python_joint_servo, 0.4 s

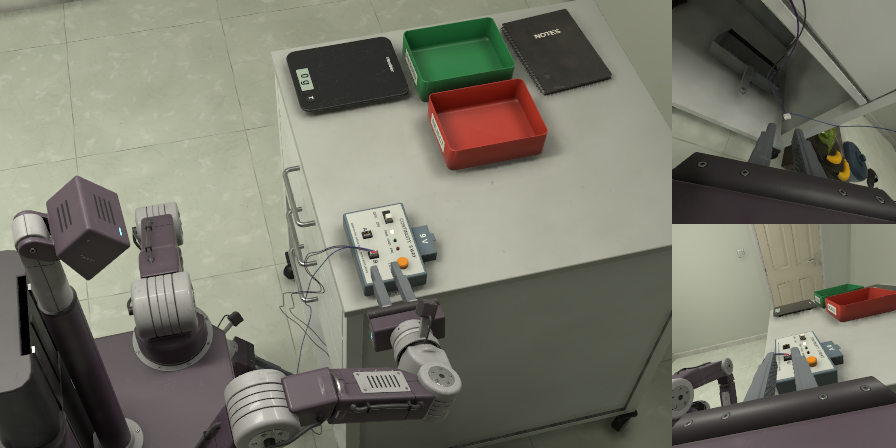R joints -1 18 95 78 83 68, 424 76 736, 0 97 -24, 100 0 0, 23. L joints 88 107 108 89 53 -4, 271 237 137, 79 -37 -48, -8 -85 52, 26. Torso joints 272. Camera 142 -792 2083, 13 59 -80, 97 -23 -1
right.servo_j([-0.026, 0.309, 1.661, 1.357, 1.451, 1.185])
right.gripper.move(0.023)
left.servo_j([1.542, 1.870, 1.881, 1.557, 0.933, -0.075])
left.gripper.move(0.026)
torso.move(0.272)

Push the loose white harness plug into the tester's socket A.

left.servo_j([1.362, 1.879, 2.070, 1.979, 1.097, -0.091])
